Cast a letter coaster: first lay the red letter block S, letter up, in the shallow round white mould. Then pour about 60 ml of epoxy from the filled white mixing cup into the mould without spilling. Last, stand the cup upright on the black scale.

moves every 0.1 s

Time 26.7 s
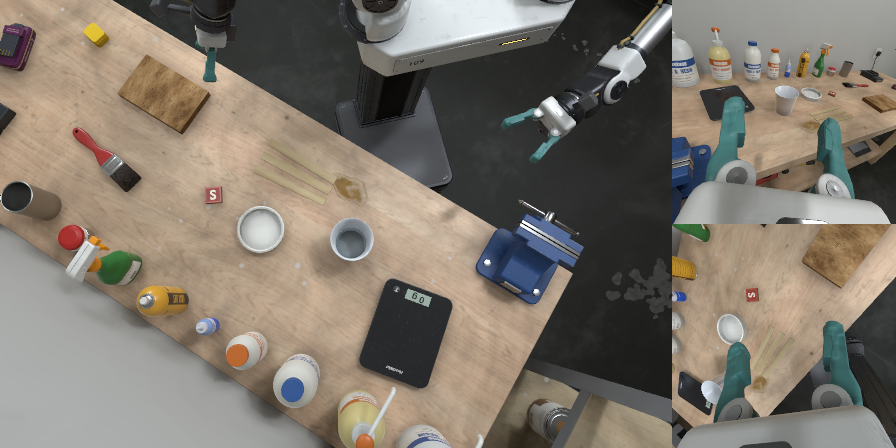C580 R434703361468590471471520594072e503598381 L586707324417507444445510583072e669673412

R500500500500500500491
R499504497500500501500
R498510491501501502500
R497513488501502502500
R497513488501502503500
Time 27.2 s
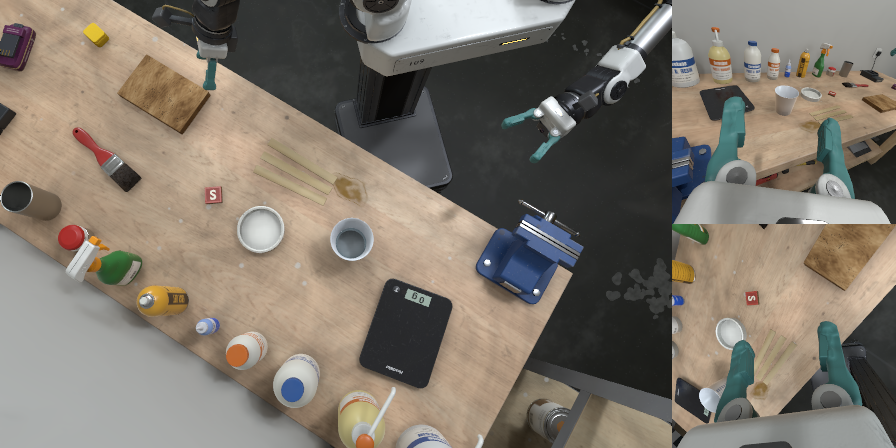C580 R433707358465590472473519594063e499598380 L586707324417507444445510583072e669673412

R497512489
R498512489501501503500
R498511489501502503500
R499512489
R499514488500502501500
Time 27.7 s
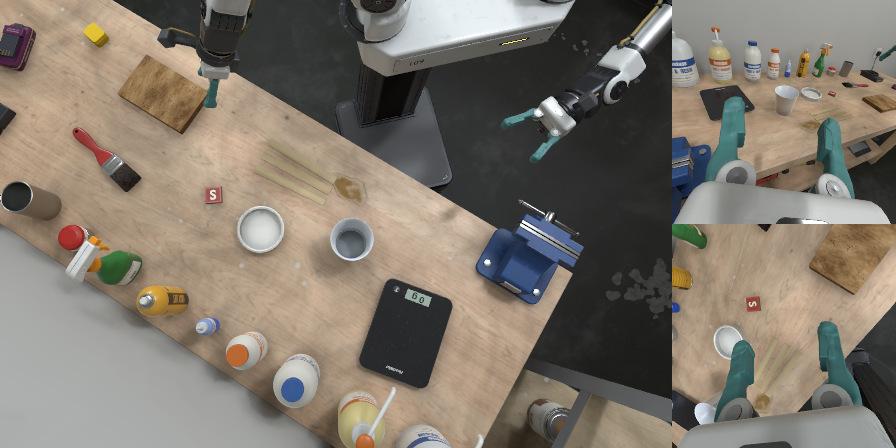C580 R432714352462589474474516595063e491601380 L586707324417507444445510583072e669673412

R498517486501502503500
R496518483502502505500
R494519482502503505500
R494522481502503505500
R493530475502504506500
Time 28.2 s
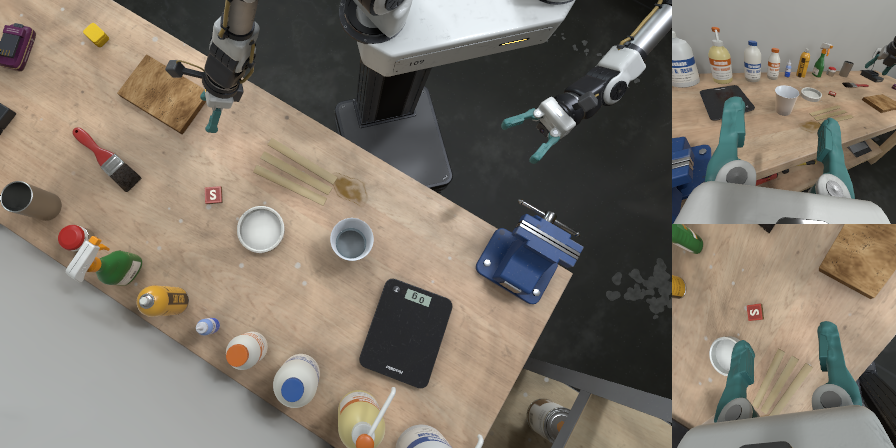C580 R430725342455587479477512597063e486607360 L586707323417507444445510583072e669673412

R492538468503505508500e506545420
R492542464503505508500e526562408
R491541462503505509500e545575413
R492540461503505509500e554582431
R493540463502505509500e553583452
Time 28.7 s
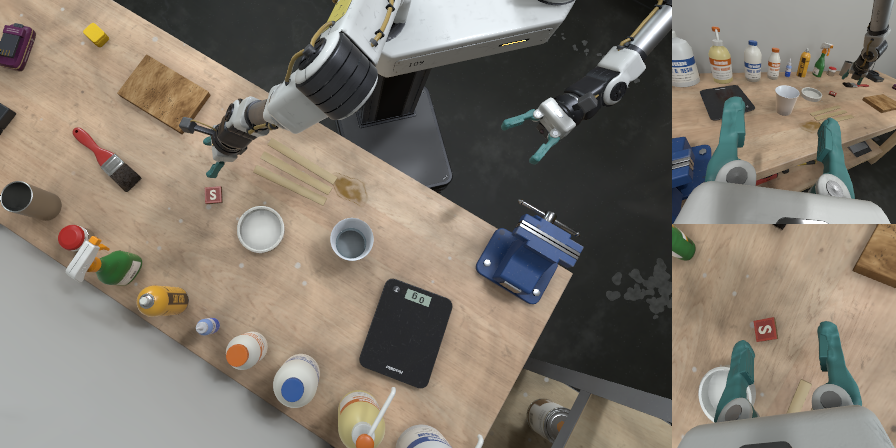C580 R426747324442581488485504599063e499638321 L586707323417507444445510583072e669673412

R493539466502504508500e542576472
R494534471502504507500e529560487
R496525479501503505500e519543494
R498516488501502503500e513526498
R499507495
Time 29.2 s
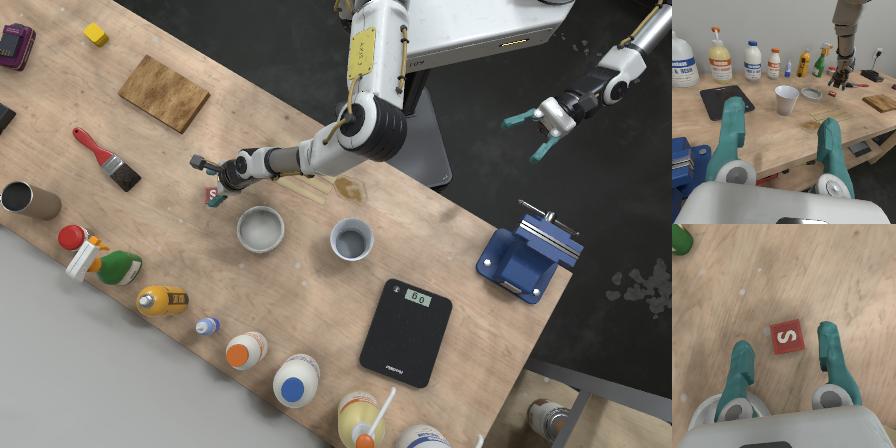C580 R424760312434575493489499599063e513665314 L586707323417507444445510583072e669673413

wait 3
L500499501
hold
R500499502
hold
hold
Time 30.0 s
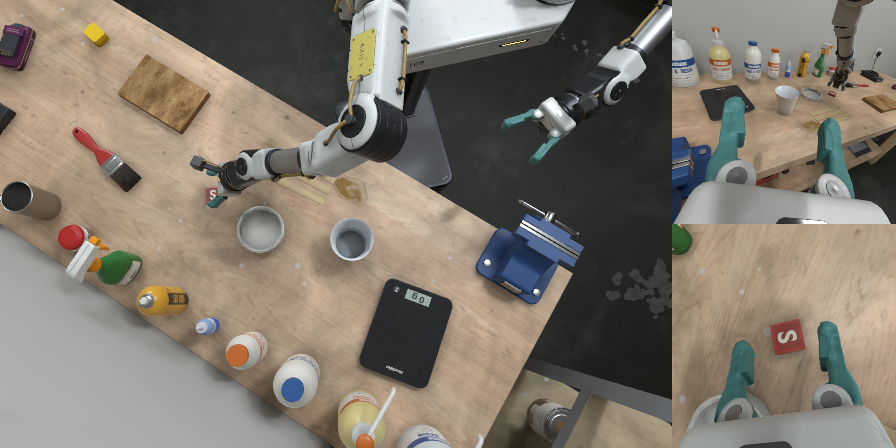C580 R424760312434575493490500599063e513666314 L586707323417507445445510583072e669673413

R498507501
R495517500e500520501
R493524499499501500500e499530503
R493526499e498531505
R495520500
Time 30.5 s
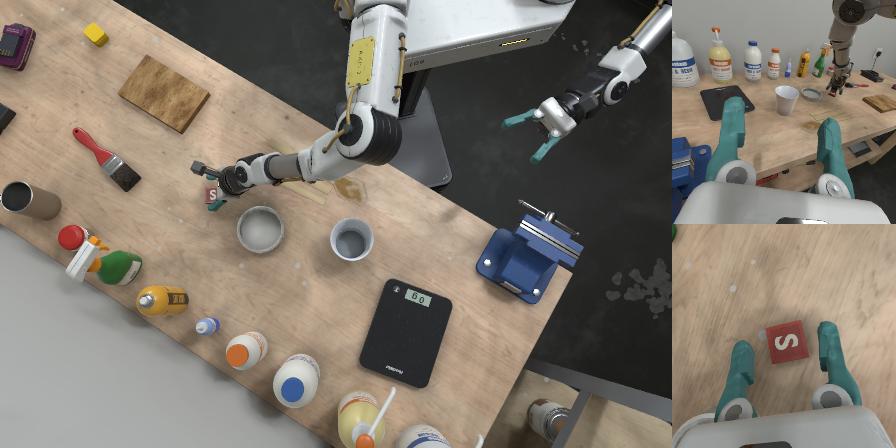C580 R421769311434575494490500600063e512676315 L586707323417507444445510583072e669673412

R498512501
R499504501
hold
R500499501
R500499501500500500471
hold
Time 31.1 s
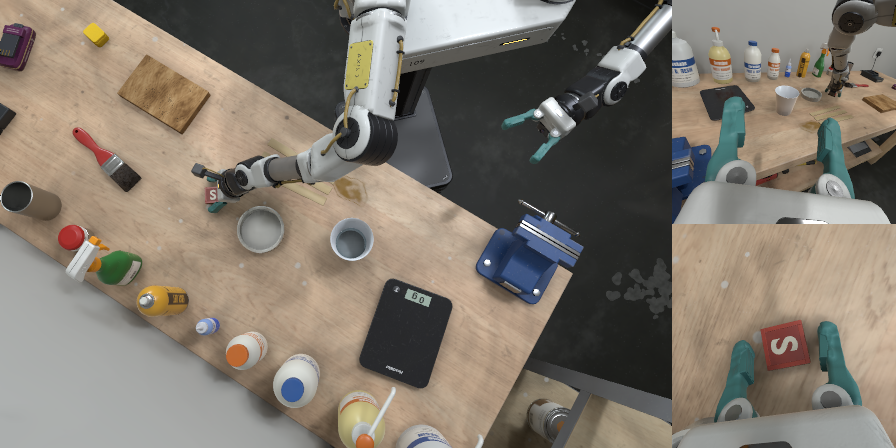C580 R420772311434575493490500600063e511679315 L586707323417507444445510583072e669673412

hold
hold
hold
hold
R500498501
R500493501500500500491e504498499
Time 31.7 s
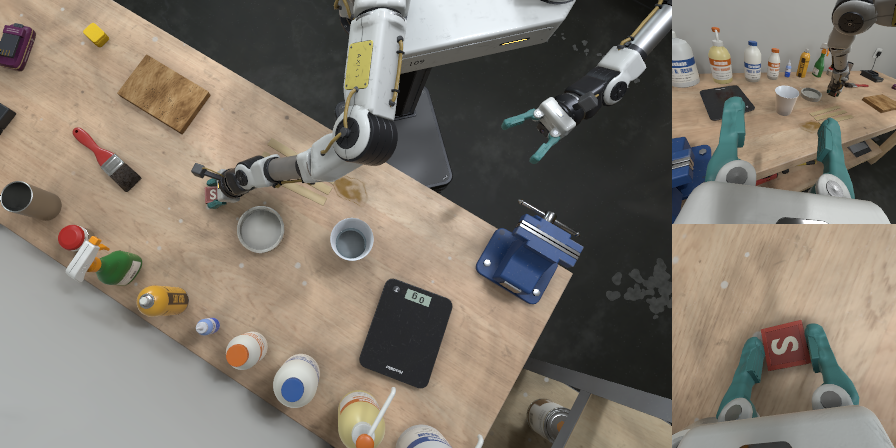C580 R420772311434575493490500600041e511679315 L586707323417507445445510583072e669673412

R502486500e509495498
R508476495500497500500e518489497
R516470488500493500500e525482496
R527478481500489501500
R537491474500485501500
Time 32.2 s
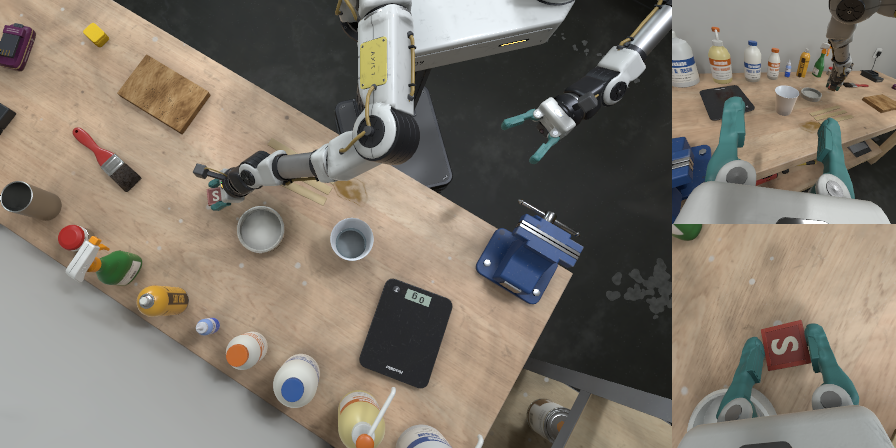C580 R427762307435575488482500598040e522674314 L586707323417507445445510583072e669673412

R541498470500483500500
R542501470500482500500
R539502472500483500500
R535502475500485500500
R525501482500489499500
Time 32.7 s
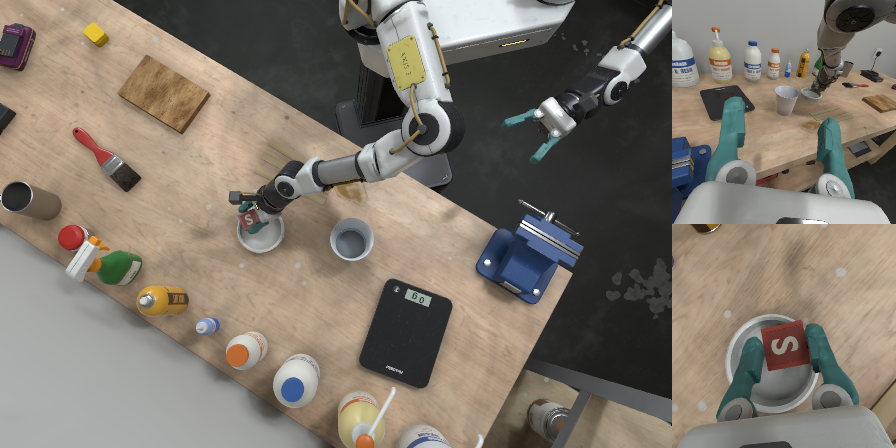C580 R447762292441575470454500589040e540678320 L587707323417507445445510583072e669673413

R515501490500494499500
R506501496500497500500
hold
R499499501
hold
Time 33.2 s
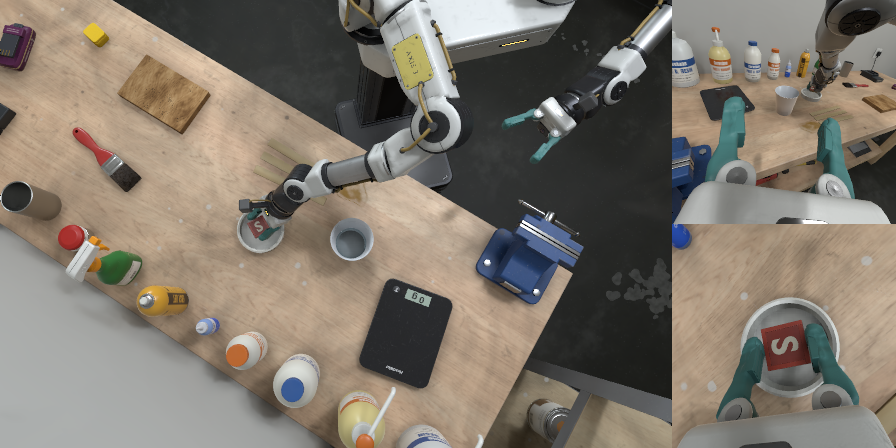C580 R452762289443575466448499586040e543678321 L586707323417507445445510583072e669673413

hold
hold
R500505501e501509503
R500511501e501516505
R499516500e500520506
R500518499e498518505
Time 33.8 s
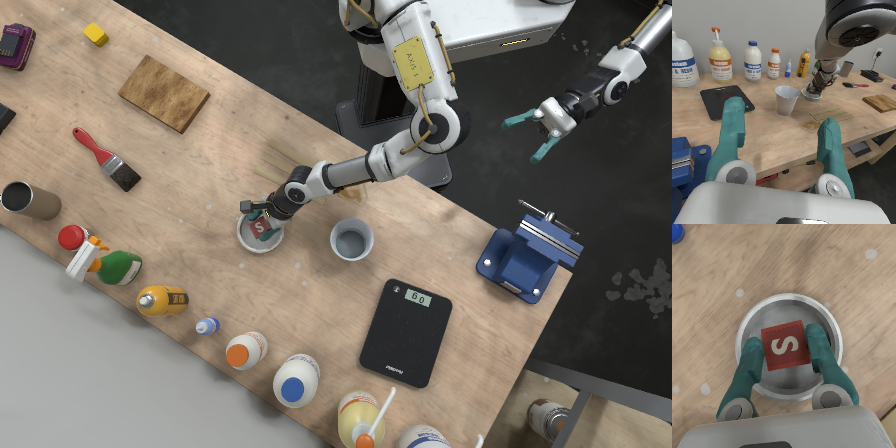C580 R451767289443575466449499586040e543683322 L587707323417507444445510583072e669673413

R500514500e499515505
R500507500499500499510e501510504
R500502501
R500500501500500500500
hold
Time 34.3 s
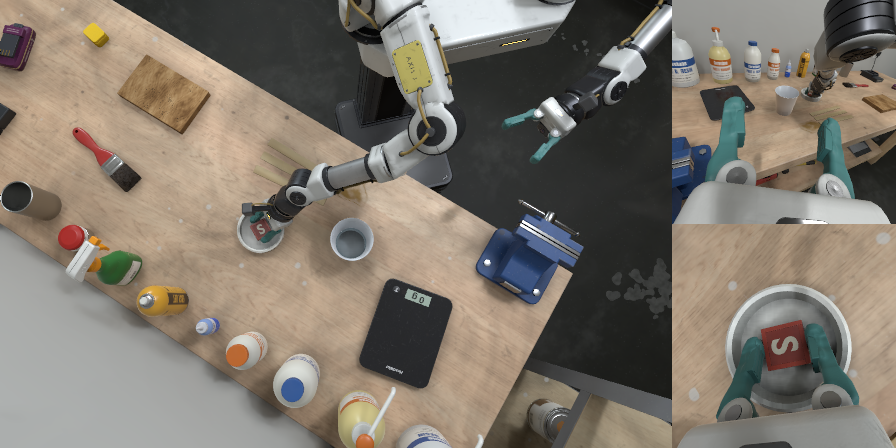C580 R452771289443575466449500586040e543688324 L587707323417507445445510583072e669673413

hold
hold
R499498501
R499492501
R500482501
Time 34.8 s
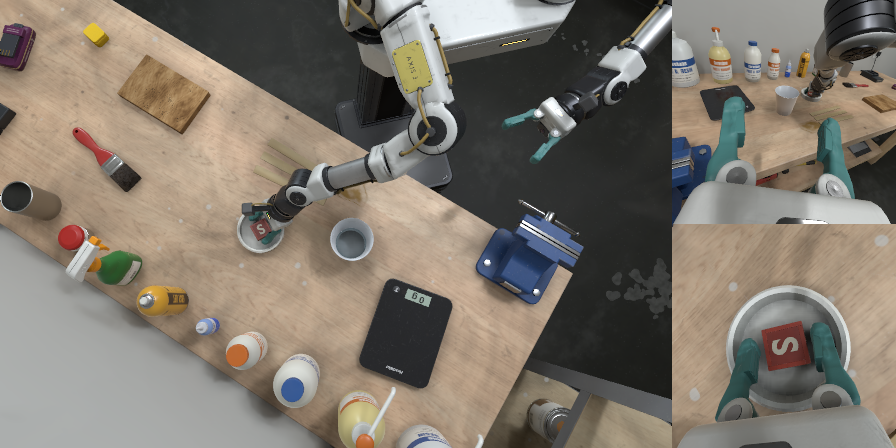C580 R451770289443575466449500586051e543687324 L586707323417507445445510583072e669673413

R502467500
R506457500500498500500
R519457498501494501500
R533462495502490502482e532473514
R544469493503487502500e536478521
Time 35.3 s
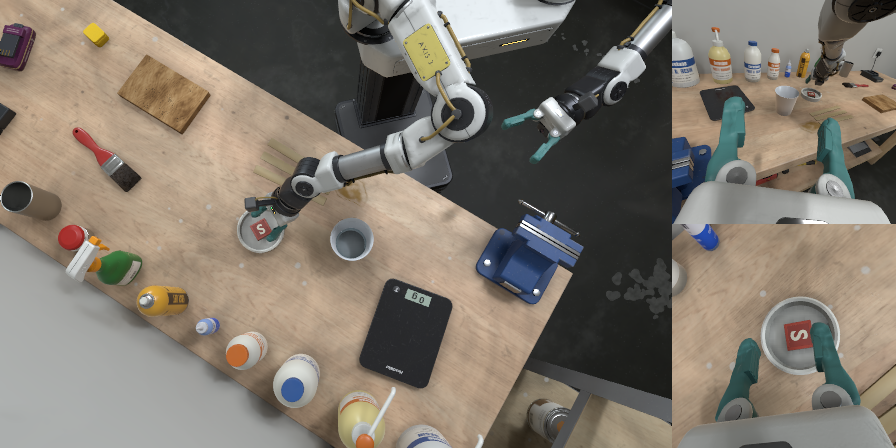C580 R459751288445575463442498582051e553672325 L586707323417507445445510583072e669673413

R548475493503486502500e536479525
R551483492503485502500e534483528
R553488492503484502500e532486530
R554492492503483502500e528489532
R555495492503483502500e525489532
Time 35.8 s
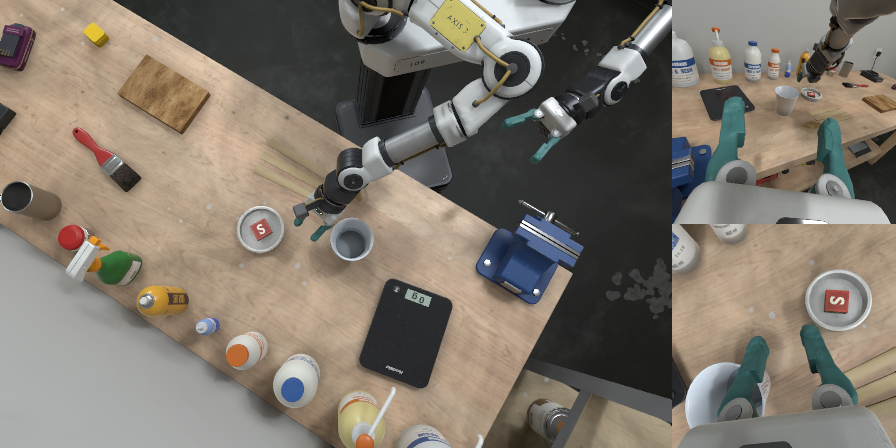C580 R485742284453575453423491563033e569664340 L587707323417507445445510583072e669673412

R554499491504484503500e521490530
R554501491504484503500
R552504492503484502500
R547504494503485501500
R535503496502489501500
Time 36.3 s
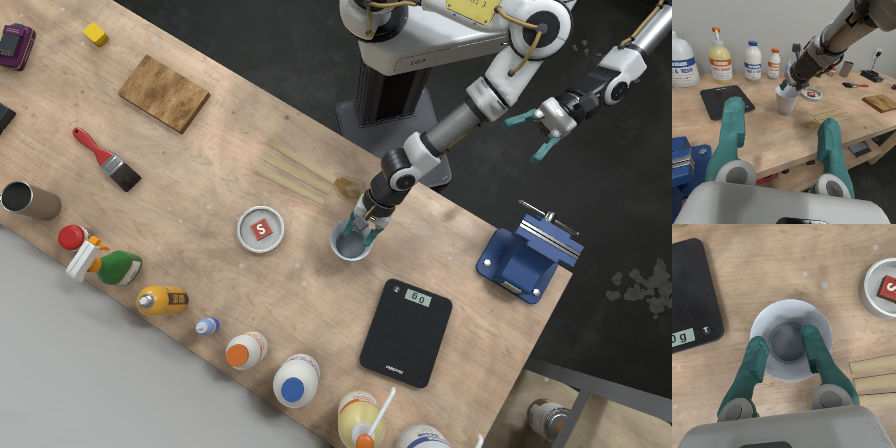C580 R512743281464576446409484539033e578660354 L587707323417507445445510583072e669672412

R522502497501493501500
R509501499
hold
R499499500
hold
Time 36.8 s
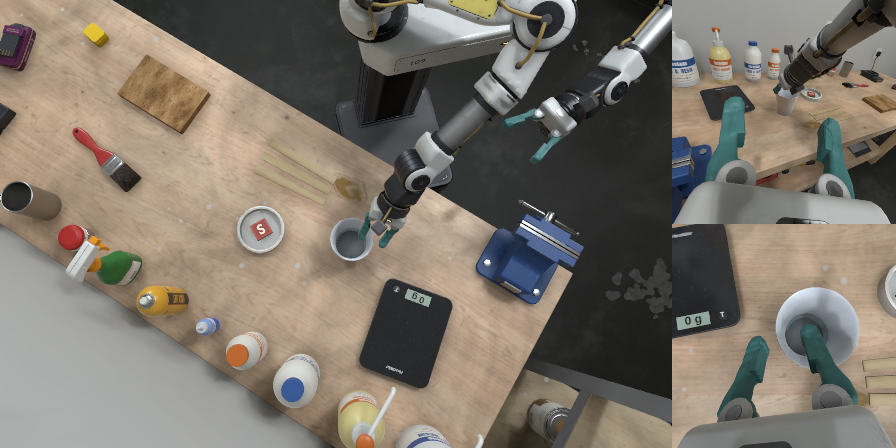C580 R519744280466576444407483533033e578659356 L587707323417507445445510583072e669672412

hold
hold
hold
R497500501
hold
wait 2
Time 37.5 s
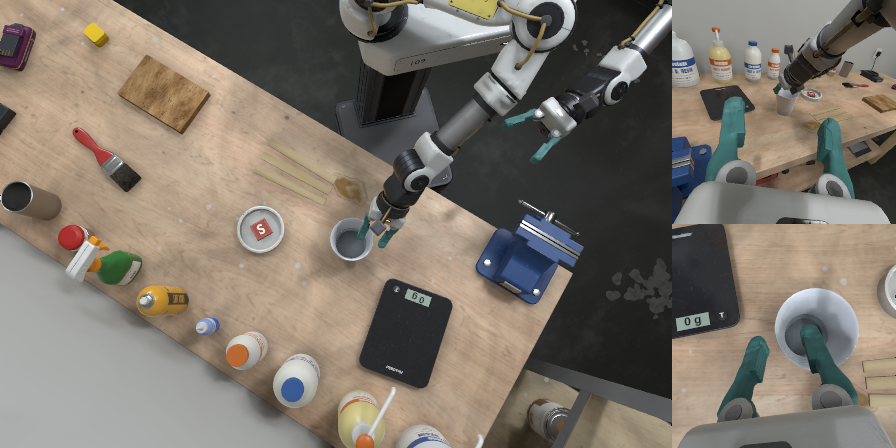C580 R518744280466576444407483533033e578659356 L587707323417507444445510583072e669672412

R498509499500500500497
R498519496
R498527494
R498530494
R497523496
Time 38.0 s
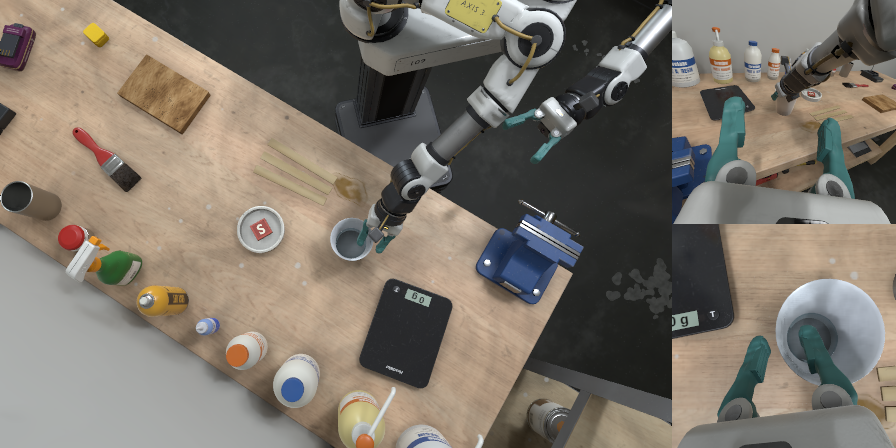C580 R518754277466576445407483533030e577668353 L587707323417507444445510583072e669672412

R498514499
R499505500
hold
hold
R499499501500500499471
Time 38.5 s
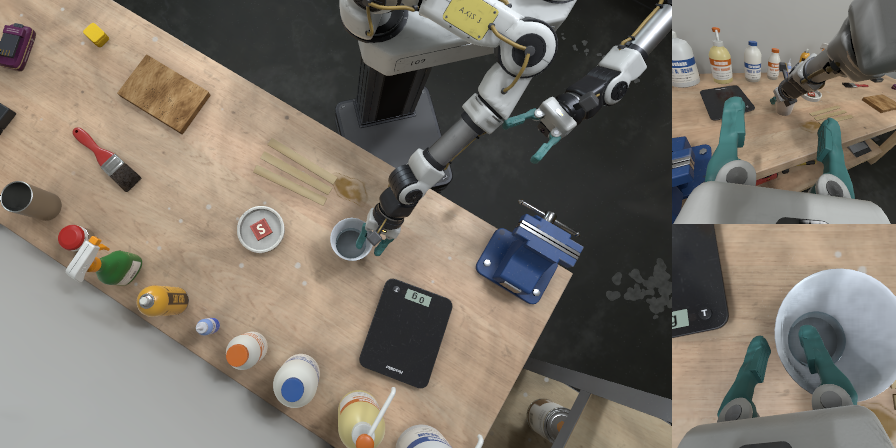C580 R517757277466576444407483533030e577671353 L587707323417507444445510583072e669672412

hold
hold
hold
hold
hold
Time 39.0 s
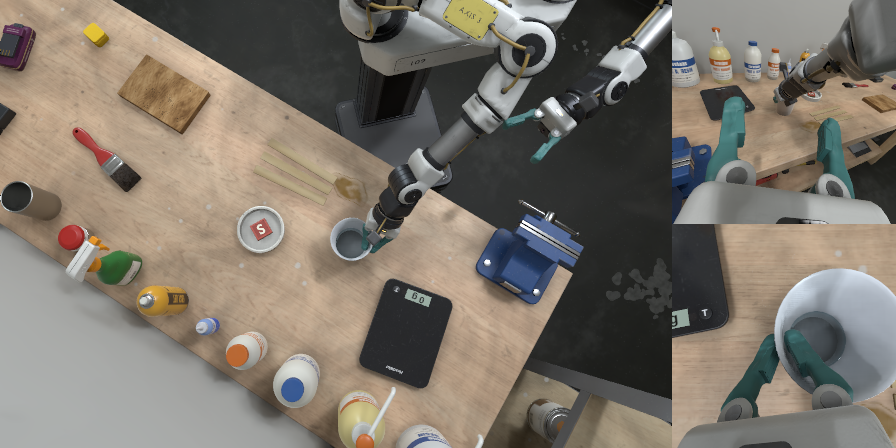C580 R517757277467576445407483533002e577671353 L587707323417507444445510583072e669672412

hold
hold
hold
R499496501
R499490501
R498478500e502485501
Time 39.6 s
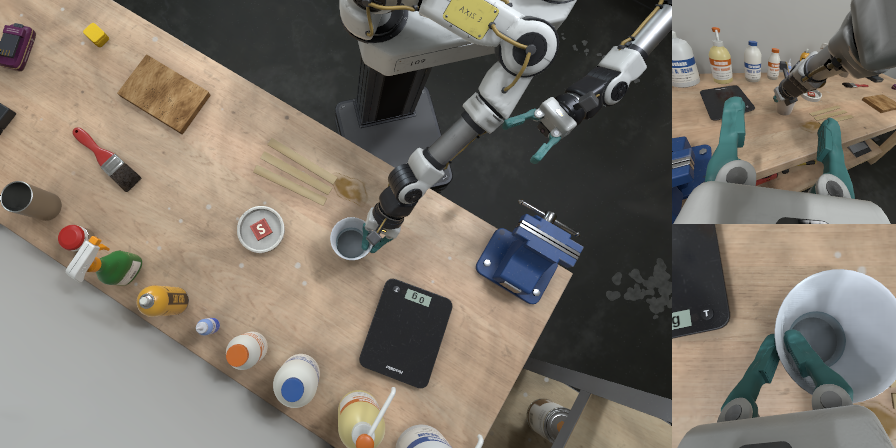C580 R518756277467576444407484533002e577670353 L587707323417507445445510583072e669672412

R495467500e501474500 Le500502500
R485463498498503497500
R474466495497507494500
R465478494495508490500
R463487496493507487500
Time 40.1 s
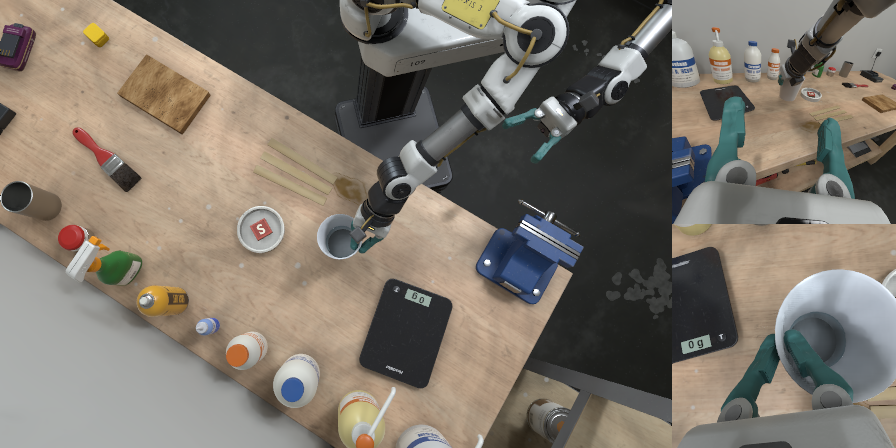C580 R509741275469577444409493540002e574658347 L587707323417507445445510583072e669673413

R464493498491506485500
R466495500490505484500
R467497501490504484500e474503469
R468498502491504484500e465491465
R469501503491504484500e448471460
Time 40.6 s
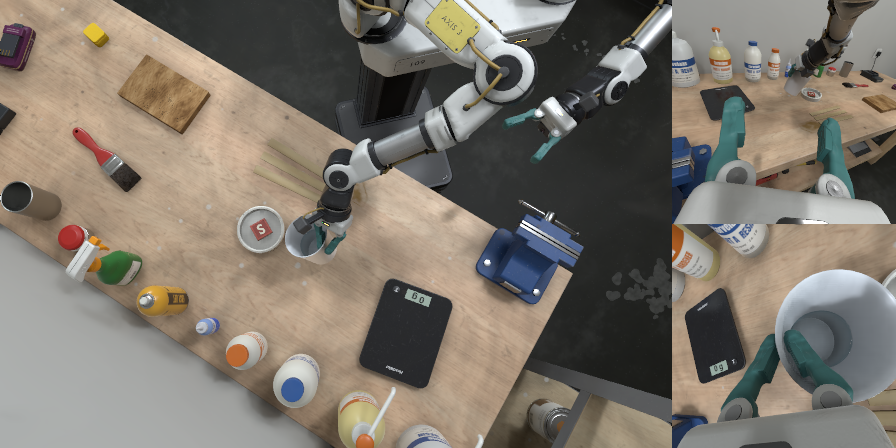C580 R492739274485574434415525547002e562660332 L587707323417507444445510583072e669673413

R470504505491504484500e415444458
R471503504491504484500e385434468
R473499501491503485500e377444490
R474498501491502485500e387466508
R477499501491501486500e405485518
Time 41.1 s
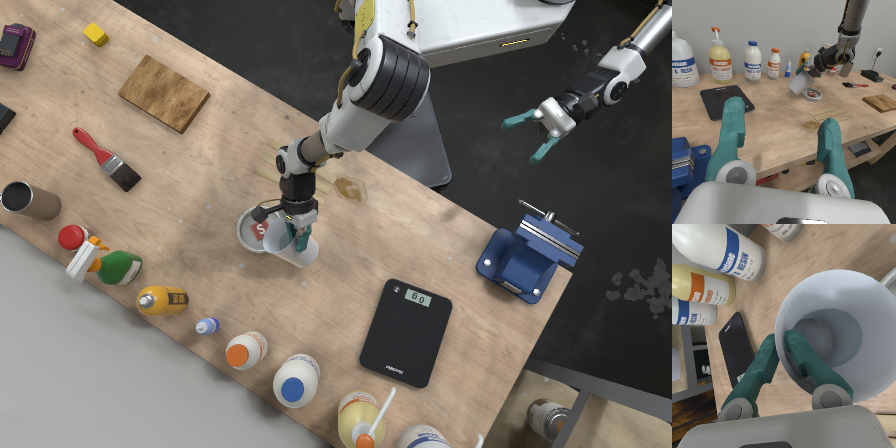C580 R477741275499565424430554547002e511636320 L586707323417507445445510583072e669673413

R483499502493501489500e433496518
R489499502496501493500e459500514
R496500501498500496500e480501507
hold
hold
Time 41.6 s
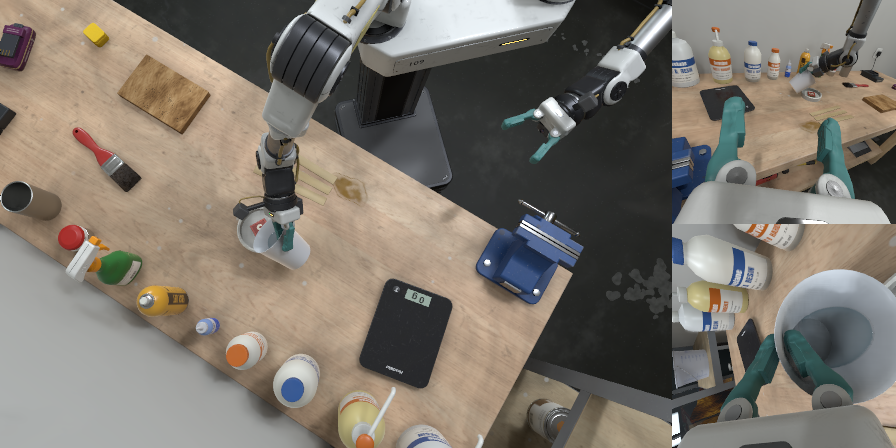C580 R472741275505559419437565543002e490635325 L586707323417507445445510583072e669673412

hold
R500499502
hold
hold
R501498501
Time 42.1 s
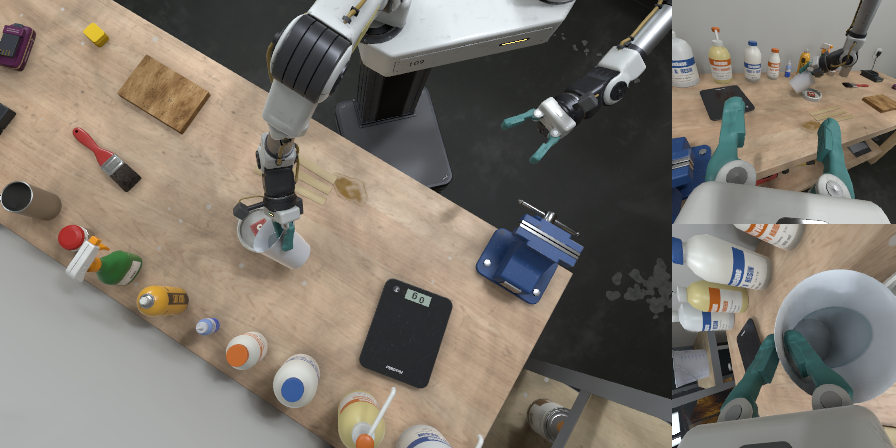C580 R472741275506559419437565543002e490635325 L586707323417507445445510583072e669673412

R502498502
hold
R500499501
hold
hold
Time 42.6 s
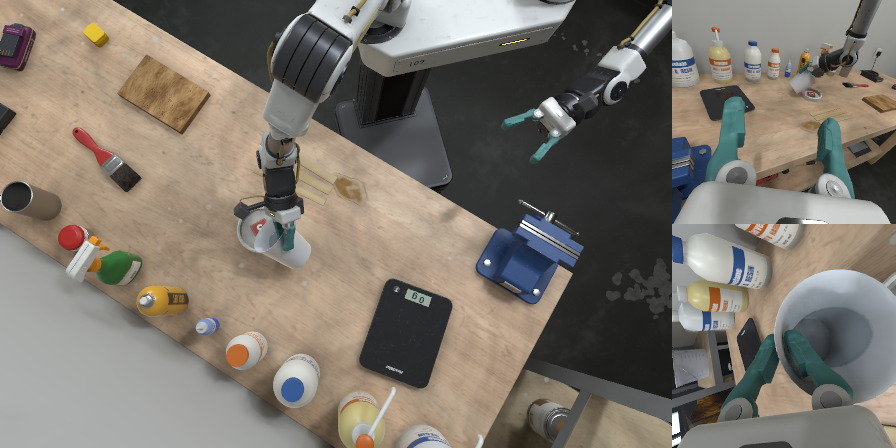C580 R472741275506559419437565543002e491635325 L586707323417507444445510583072e669673413

R499500503496499497500e475502513
R497499505493498493500e454506525
R494498505491498491500e452510528
R494499505492499491500e460512526
R495500504493500492500e467513524
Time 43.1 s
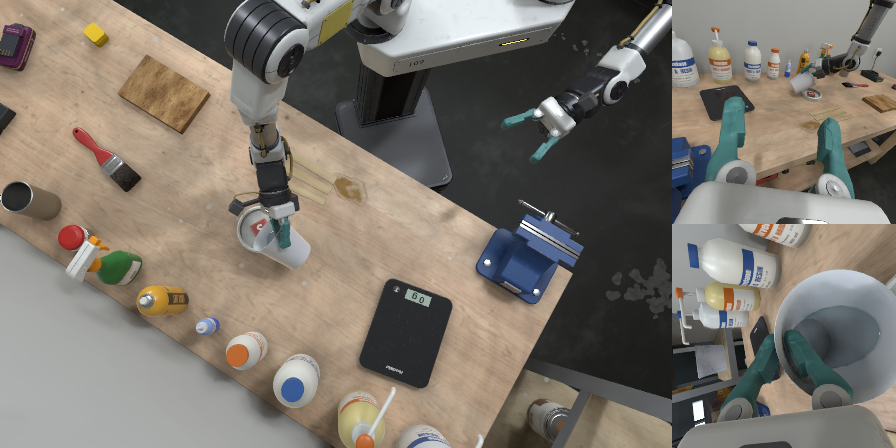C580 R470741276513550414444575535002e473639335 L586707323417507445445510583072e669673413

R496501504494500492500e471515523
R496500504494499492500e476515521
R497500505495499493500e481513518
R497500504496500495500e485512515
R497501504496500495500e487512513
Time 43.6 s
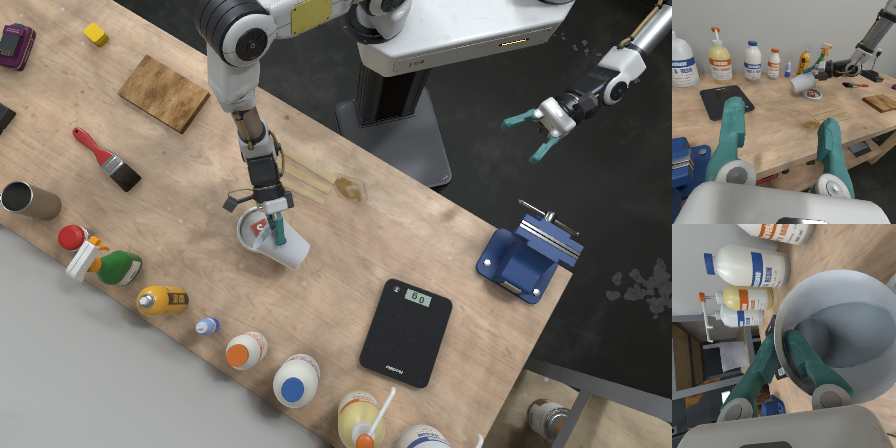C580 R468742277519540410454584528002e462645344 L586707323417507445445510583072e669673412

R497501504496500495500e488512513
R497501504497500495500e489511513
R497499503497500496500e491509512
R498498503497500496500
R498497503497500496500e493507511
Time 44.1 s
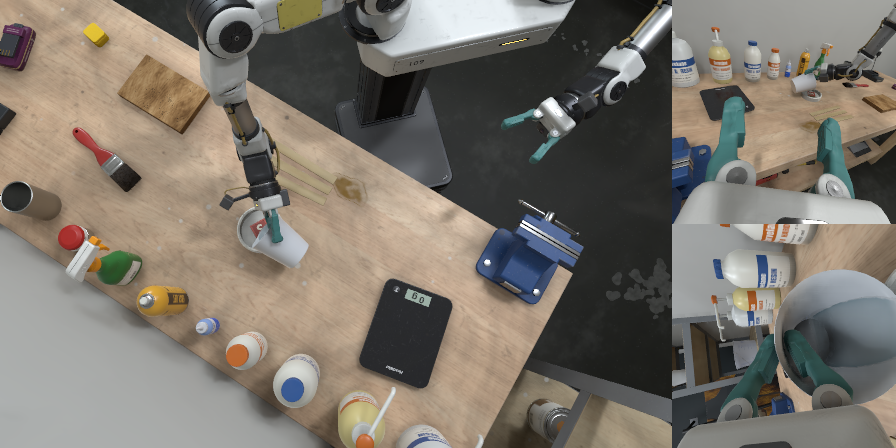C580 R467743279522533408462589523002e457650350 L586707323417507445445510583072e669673412

R498497503497500497500
R498496503497500497500e494506511
R499497502497500497500e495506509
R499498502498500497500e495506509
R499498502498500498500e495505510
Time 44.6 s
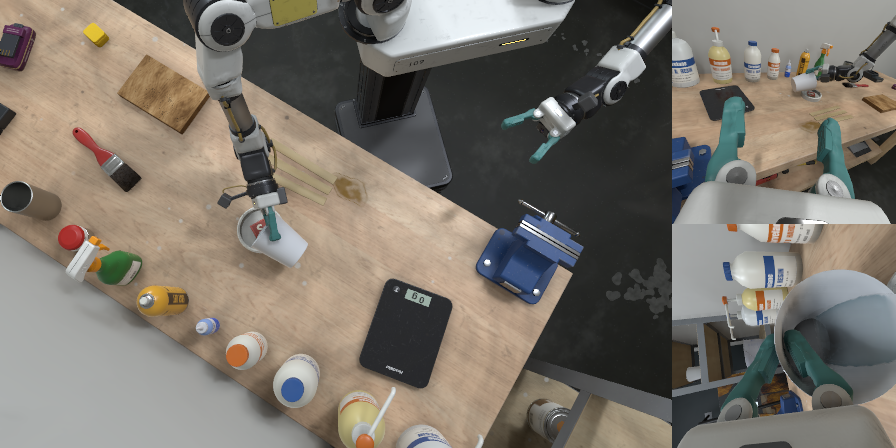C580 R466742279523528407467592519002e454654355 L586707323417507445445510583072e669673412

R499498502
hold
hold
hold
hold
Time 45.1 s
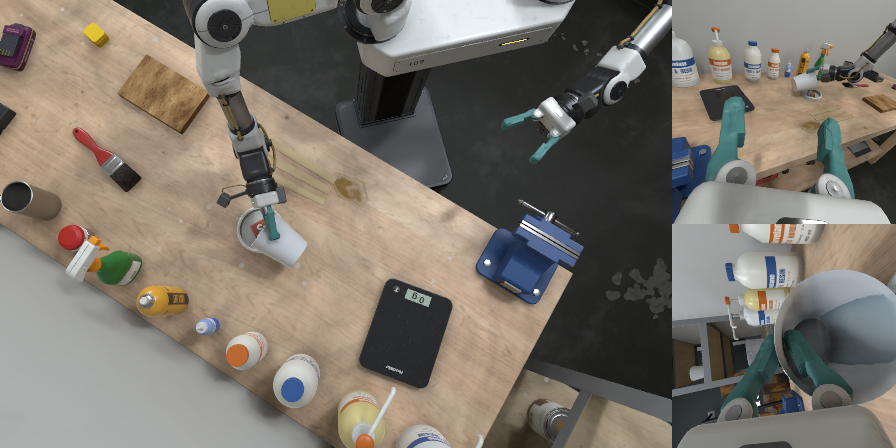C580 R465742280524527407468593518002e453654357 L586707323417507445445510583072e669673412

hold
hold
hold
hold
hold
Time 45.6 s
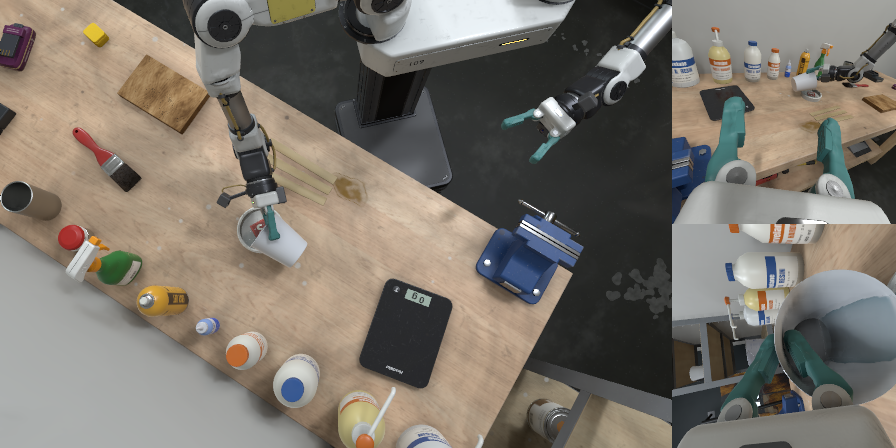C580 R465742280523527407468593518002e453654357 L586707323417507445445510583072e669673412

hold
hold
hold
hold
hold
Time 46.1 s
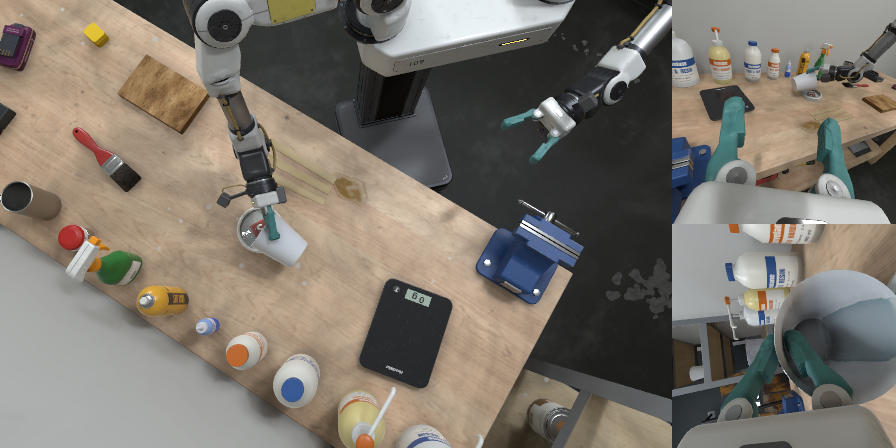C580 R465742280523527407468593518002e453654357 L586707323417507445445510583072e669673412

hold
hold
R502498500502500503500e499497504
R504498498505500507500e499493506
R507497496508500511500e500488506
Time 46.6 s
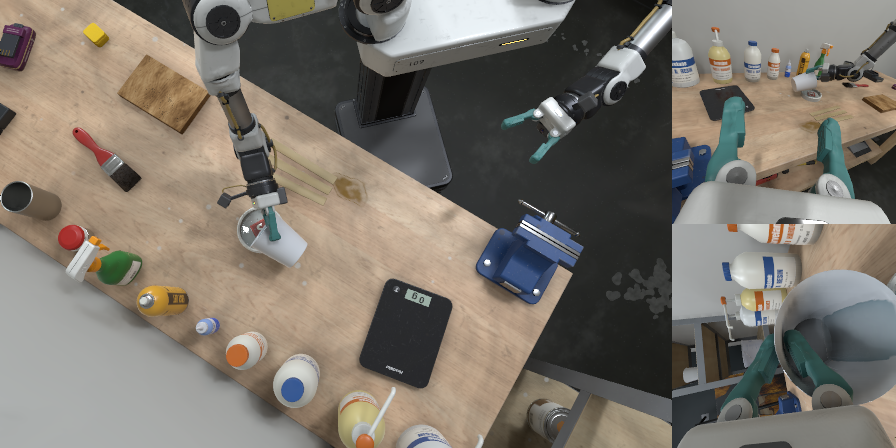C580 R466741279522531407464591521002e453653358 L586707323417507445445510583072e669673412

R509497495510500514500e504483499
R510497495511500515500e509479490
R511498494512500516500e514477482
R511497493512500516500
R511497494511500515500
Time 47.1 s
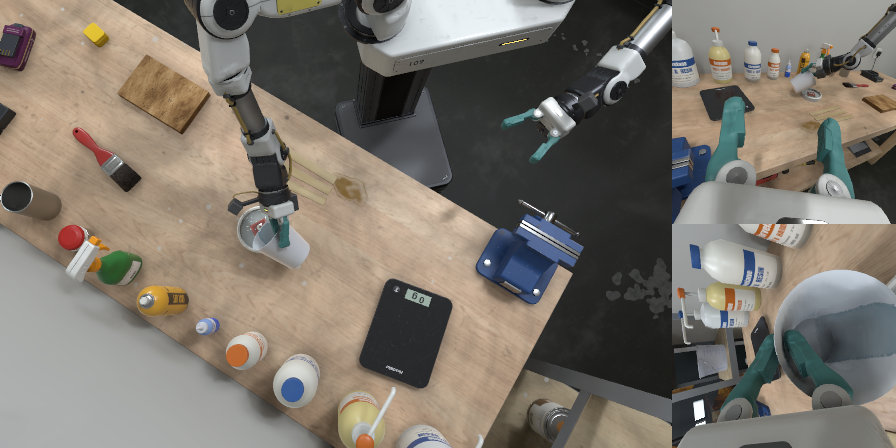C580 R470741276512550414443574536002e458643352 L586707323417507444445510583072e669673412

R511496494511500515500
R513496492511499516500
R519495487510497516500
R528495481509495516500
R535496477507492515500e564485459
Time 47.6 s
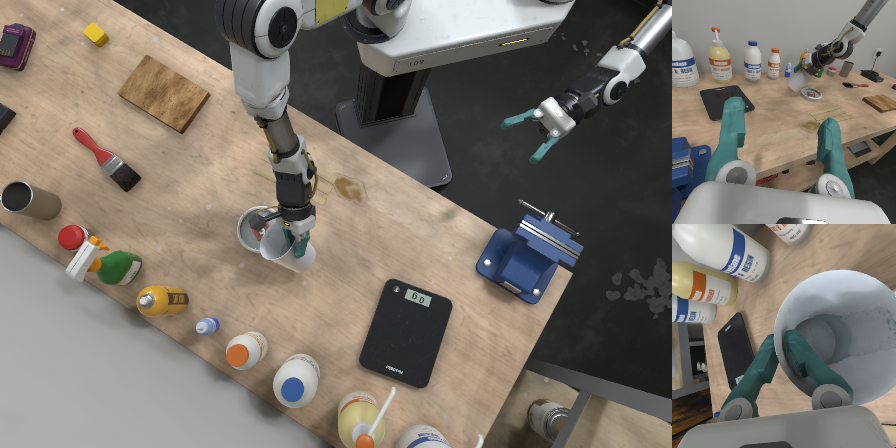C580 R480739270498567426423546544002e476632337 L586707323417507444445510583072e669673412

R538497474505490513500e584489457
R542496471504489513500e598495463
R545494469504489514500e597502476
R547494469504489514500e587508489
R548495469504488514500e571513497
